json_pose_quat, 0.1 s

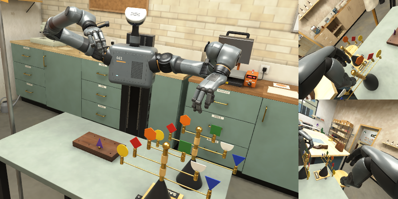R 552 -3 469, 27 46 -85, 83 34 44, 46, tips 17 16 123, 26 78 124, 6 78 124, -13 40 67. L 633 440 327, 1 0 -100, -84 54 -1, 46, tips 17 -15 124, 26 -78 125, 6 -78 125, -13 -40 66. Camera 1489 382 645, -92 -16 -35, -21 97 10
{"right": {"position": [0.552, -0.003, 0.469], "rotation": [0.007, -0.505, -0.818, -0.274], "gripper": 0.046, "thumb": [0.017, 0.016, 0.123], "index": [0.026, 0.078, 0.124], "middle": [0.006, 0.078, 0.124], "ring": [-0.013, 0.040, 0.067]}, "left": {"position": [0.633, 0.440, 0.327], "rotation": [0.003, -0.478, 0.878, -0.002], "gripper": 0.046, "thumb": [0.017, -0.015, 0.124], "index": [0.026, -0.078, 0.125], "middle": [0.006, -0.078, 0.125], "ring": [-0.013, -0.040, 0.066]}}

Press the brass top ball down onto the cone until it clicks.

{"right": {"rotation": [0.006, -0.505, -0.818, -0.275], "gripper": 0.047, "thumb": [0.017, 0.015, 0.123], "ring": [-0.013, 0.040, 0.066]}, "left": {"position": [0.618, 0.439, 0.344], "rotation": [0.000, -0.478, 0.879, -0.002], "thumb": [0.017, -0.014, 0.124], "index": [0.026, -0.079, 0.125]}}
